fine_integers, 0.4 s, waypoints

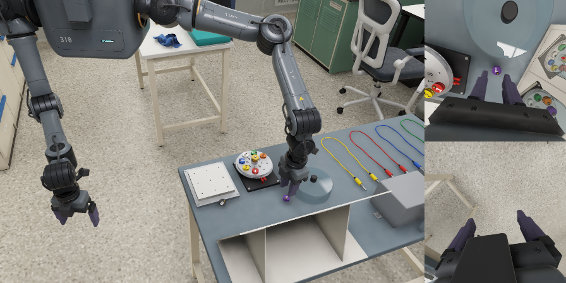R 464 -2 857, 0 0 -100, 0 -100 0, 94. L 308 670 884, 0 -1 -100, 88 48 0, 34. Base. Camera 1034 444 1717, -75 -4 -66, -6 100 1
46395,-178,85713,31413,0,25,9400,30762,66959,88364,16048,27001,-89,3370,0,0,0

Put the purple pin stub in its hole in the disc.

46324,-212,85686,31416,1,3,9400,31145,67139,87211,15762,27146,39,3370,-15,-4,1
